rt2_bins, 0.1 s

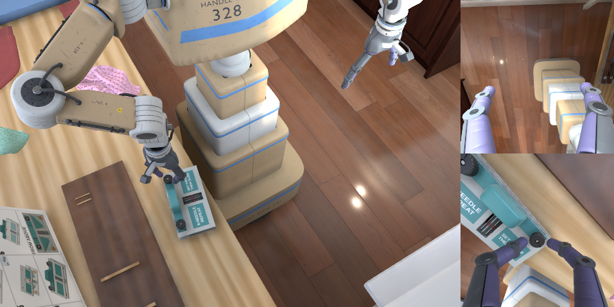R 263 -347 777, 0 0 -100, -81 -59 0, 29, tips 0 -23 146, 0 22 147. L 357 200 972, 0 0 -100, 0 -100 0, 126, tips 0 75 146, 0 -74 147. Base. Camera 797 -446 1778, -44 24 -86, 50 87 -1

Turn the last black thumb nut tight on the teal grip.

0 128 127 126 129 129 136 197 128 128 128 128 128 128 128 128 128 128 128 128 0 128 128 128 128 128 128 128 128 128
